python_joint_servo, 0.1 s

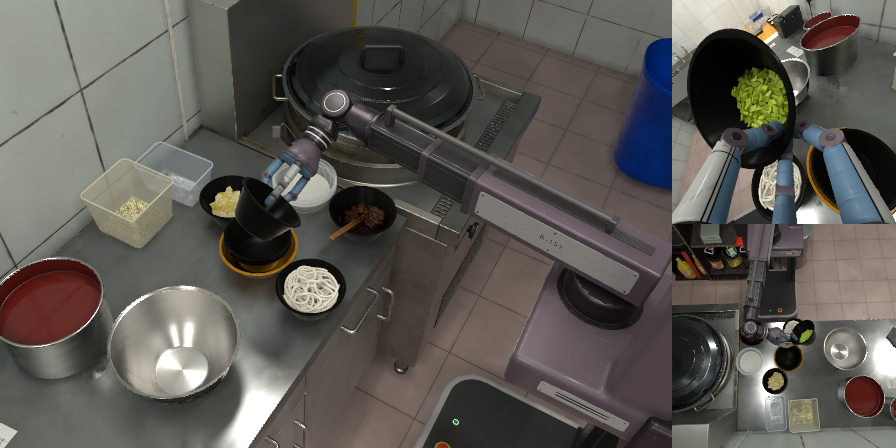R joints 8 89 111 64 -89 59, 719 132 263, 14 88 -45, 46 -46 -76, 0, tips 0 -10 146, 7 5 145, -4 4 146. Torso joints 692. Camera 167 922 1256, 30 -60 -74, -87 -50 5
arm.servo_j([0.134, 0.089, 0.111, 1.109, -1.548, 1.027])
arm.gripper.move(0.000)
arm.move_thumb(0.000, -0.010, 0.146)
arm.move_index(0.007, 0.005, 0.145)
arm.move_middle(-0.004, 0.004, 0.146)
torso.move(0.692)

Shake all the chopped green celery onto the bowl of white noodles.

arm.servo_j([0.099, 0.068, 0.089, 1.226, -1.538, 0.971])
arm.move_thumb(0.000, 0.004, 0.139)
arm.move_index(-0.005, -0.003, 0.136)
arm.move_middle(0.011, -0.006, 0.135)
